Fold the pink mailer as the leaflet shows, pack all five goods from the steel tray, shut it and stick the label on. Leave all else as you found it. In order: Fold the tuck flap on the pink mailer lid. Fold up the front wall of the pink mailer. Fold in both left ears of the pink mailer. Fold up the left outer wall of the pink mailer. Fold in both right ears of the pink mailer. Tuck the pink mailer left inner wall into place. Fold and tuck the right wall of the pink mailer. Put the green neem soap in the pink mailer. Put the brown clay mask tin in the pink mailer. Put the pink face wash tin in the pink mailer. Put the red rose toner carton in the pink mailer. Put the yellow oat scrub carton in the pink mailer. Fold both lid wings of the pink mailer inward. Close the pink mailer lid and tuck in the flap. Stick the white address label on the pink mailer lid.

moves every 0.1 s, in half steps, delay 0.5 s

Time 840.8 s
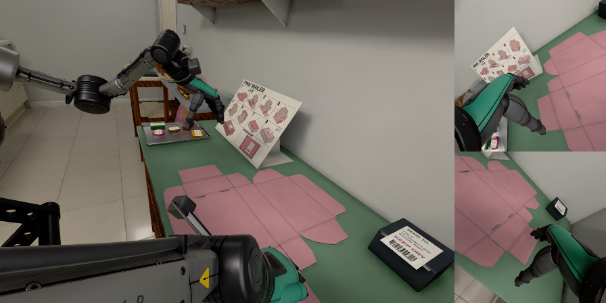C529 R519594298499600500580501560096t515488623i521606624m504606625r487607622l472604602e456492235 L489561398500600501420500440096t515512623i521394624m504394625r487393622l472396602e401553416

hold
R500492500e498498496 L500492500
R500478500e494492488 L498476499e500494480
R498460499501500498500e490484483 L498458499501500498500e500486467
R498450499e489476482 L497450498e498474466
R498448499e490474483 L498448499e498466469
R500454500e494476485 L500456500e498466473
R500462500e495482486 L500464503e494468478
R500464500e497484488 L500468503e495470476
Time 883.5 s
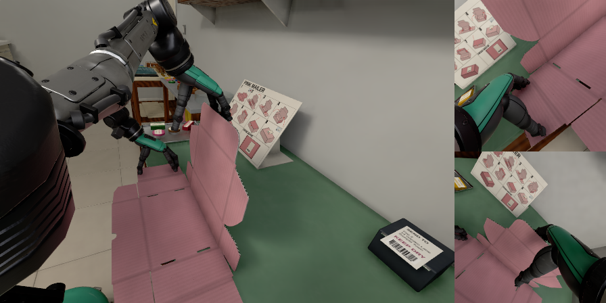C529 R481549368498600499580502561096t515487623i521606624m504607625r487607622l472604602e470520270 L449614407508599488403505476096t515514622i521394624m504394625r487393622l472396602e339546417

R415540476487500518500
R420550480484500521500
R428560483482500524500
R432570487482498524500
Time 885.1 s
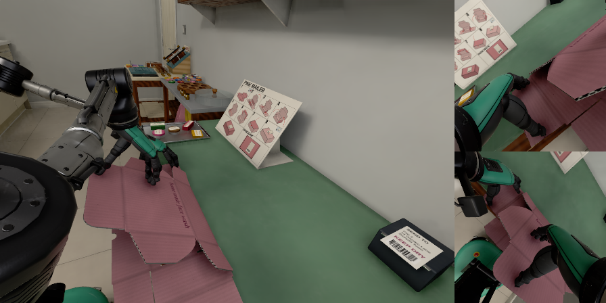C529 R446584360463589472571546554096t515487623i521606624m504606625r487607622l472604602e463536275 L449613407509599489403506476096t515514622i521394624m504394625r487393622l472396602e339546417

R532530517
R522530511t501503501
R505532504
R494532498
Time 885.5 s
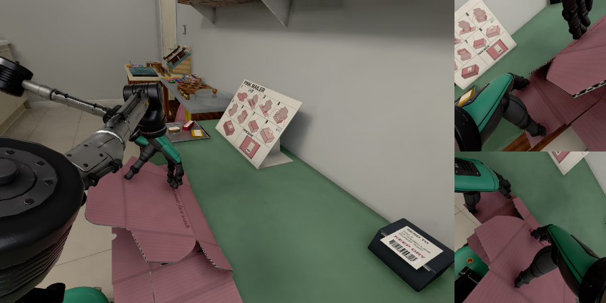C529 R459591366463589472571546554096t515486622i521606624m504606625r487607622l472604602e462536280 L449613407509599489403506476096t515514622i521394624m504394625r487393622l472396602e339546417

R488534493 Lm498500500
R484540491t500505502
R484538491
Rt501506501i501500500m501500502
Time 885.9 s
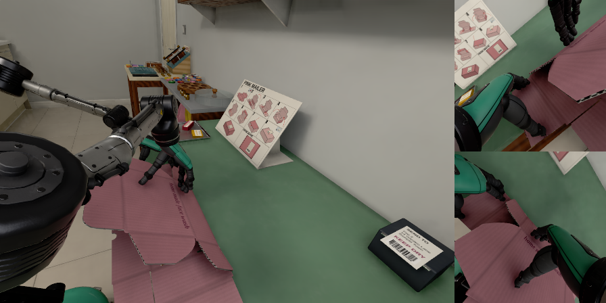C529 R464596369463589472571546554096t515486622i521606624m504606625r487607622l472604602e460536283 L449613407509599489403506476096t515514622i521394624m504394625r487393622l472396602e339546417

Rt501506501m501499503
Rm502499503
Rt501504501 Lm500502501
Rm502500503
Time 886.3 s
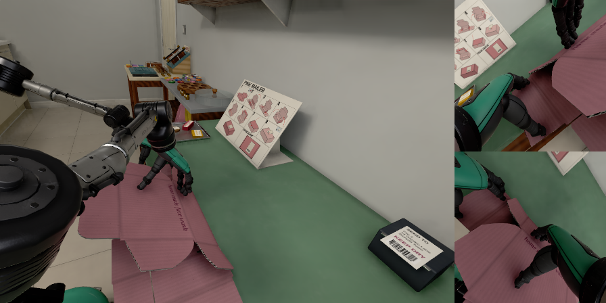C529 R463599368467591475573541555096t515486622i520606624m503607623r487607622l472604602e459538282 L449614407507599488403504476096t515513622i521394624m503393625r487393622l472396602e340546417

Rm502500504
Ri501499500
Rt501502501 Lm500503501
R492530494i501498500
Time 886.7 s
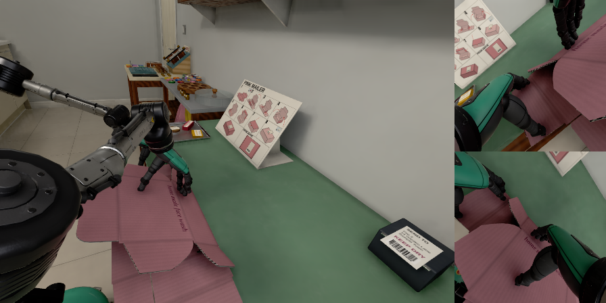C529 R462600368468592476573540555096t515489623i521606624m503606624r487607622l472604602e459539281 L449614407507599488403504476096t515513622i521394624m503392625r487393622l472396602e340546417

Ri500500501m503500502
Ri500501500m503501502
Rt500501500i499501500
Lm500504501
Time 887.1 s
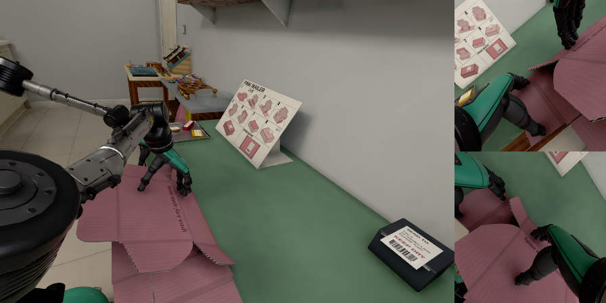C529 R462599368468592476573540555096t515490623i521605624m503606625r487607622l472604602e459539281 L449614407507599488403504476096t515513622i521394624m504392625r487393622l472396602e340546417

hold
hold
Rm503502501
Rt501502500
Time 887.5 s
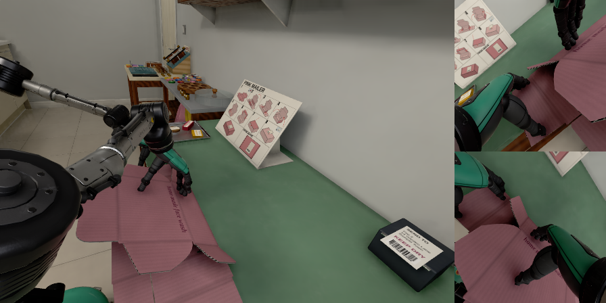C529 R463600368468592476573540555096t515489623i521605624m504605626r487607622l472604602e459539281 L449614407507599488403505476096t515513622i521394624m504393625r487393622l472396602e340546417

Rt501503501m503503501 Lm500505501
hold
Rt500503501
Rt500503500
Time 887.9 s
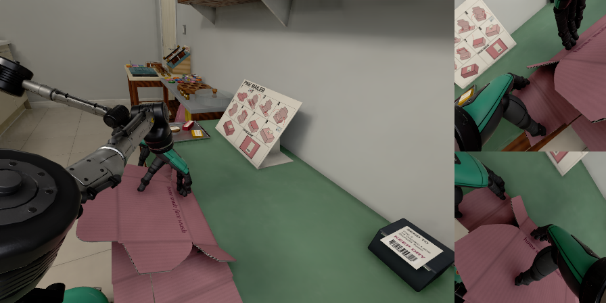C529 R462600368468592476573540555096t515489623i521606624m504605626r487607622l472604602e459539281 L449614407507599488403505476096t515513622i521394624m504393625r487393622l472396602e340546417

Rt500502500m502503501
hold
Rt500501500m502504501
Lm500506501
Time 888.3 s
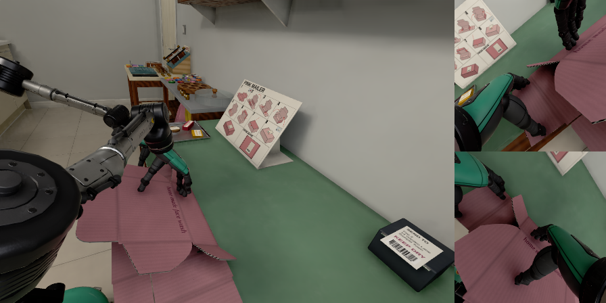C529 R462600368468592476573540555096t516490623i521606624m504606625r487607622l472604602e459539281 L449614407507599488403505476096t515513622i521394624m504393625r487393622l472396602e340546417

hold
Lt503495501
hold
Rt500501501
